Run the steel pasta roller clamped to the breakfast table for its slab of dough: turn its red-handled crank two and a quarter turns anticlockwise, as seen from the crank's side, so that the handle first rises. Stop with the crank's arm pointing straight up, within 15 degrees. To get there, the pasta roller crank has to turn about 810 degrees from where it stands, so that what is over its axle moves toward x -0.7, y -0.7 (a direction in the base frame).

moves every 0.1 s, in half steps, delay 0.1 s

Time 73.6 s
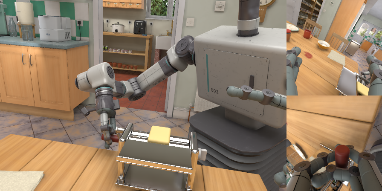C520 R479591385521574436515563577000t500499636i512510647m488478596e495585504 L543535315401507489487462591126t500575645i512426647m488426647e663598342

R486498419490500503500t500502501i500491496m500502505
R486474421490502503500t500499500i500487496m500501504
R489454430492502504500t500497499i500487497m500499502e488494426
R492434444492500504500t500496500i500494500m500498498
R494422462495500502500t500494499i500492499m500497495
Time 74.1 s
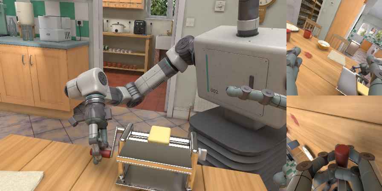C520 R474588363520569430515569571000t500498639i512509646m488479599e492586486 L543535315401507489487462591126t500575645i512426647m488426647e663598342

R498414482t500493499i500490498
R501412503t500498498i500486495m500500499
R505418521502500501500t500503499i500486493
R508424539504500499500t500504501
R510436556507500498500i500493494m500502503
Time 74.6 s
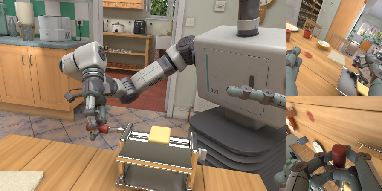C520 R474567362519568429514569571000t500495638i512504645m488477596e486578478 L543535315401507489487462591126t500575645i512426647m488426647e663598342

R512446568507500498500t500505500i500495495m500502504
R515466577509500499500i500497496m500503505e495492538
R518486583511500500500t500506496i500496497m500502504e502500547
R518508583511500500500i500494498m500501502e507506558
R515528577509500499500t500502496i500492499m500499500
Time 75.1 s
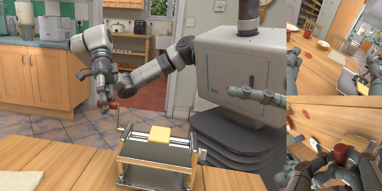C520 R478559380520573434515564575000t500498639i512509645m488480600e484575488 L543535315401507489487462591126t500575645i512426647m488426647e663598342

R512548568509498499500
R510560556509498499500t500502499i500496500m500497495
R508576539t500507497i500496499m500498495
R502584518t500512493i500498499
R498584495t500514491i500500499
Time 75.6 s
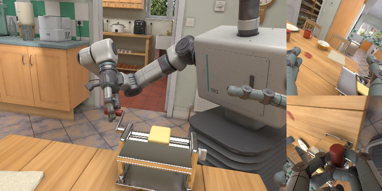C520 R481574394521576438516560578000t500495639i512504646m488477595e490579505 L543535315401507489487462591126t500575645i512426647m488426647e663598342

R494580475498500499500t500514491i500501499m500501503
R490570456496500501500t500513491i500501500m500502507e520534473
R489560441495500502500
R487542428493500502500t500495504i500496499m500501505
R486522421493502502500t500491505i500490497m500501505
